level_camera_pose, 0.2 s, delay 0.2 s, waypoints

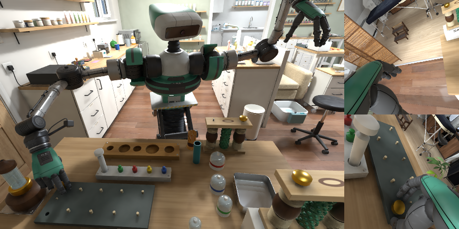R -389 496 379, -2 100 0, 65 1 -76, 41, tips 15 19 124, 24 74 125, 6 75 125, -10 40 66, -21 39 60. L 496 98 698, 0 100 0, -45 0 89, 96, tips 15 12 123, 21 -106 124, 4 -106 125, -13 -107 122, -28 -104 102. Base. Camera 530, -1 51 86, 100 2 0
R403624345498600500565501424041t500500500i500500500m500500500r500500500l500500500 L624525425500600500455500589096t500500500i500500500m500500500r500500500l500500500 B500500500

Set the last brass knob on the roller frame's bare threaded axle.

R403624344498600500565501424030t500505500i500496500m500494500r500499499l500500499 L624525425500600500456500590096
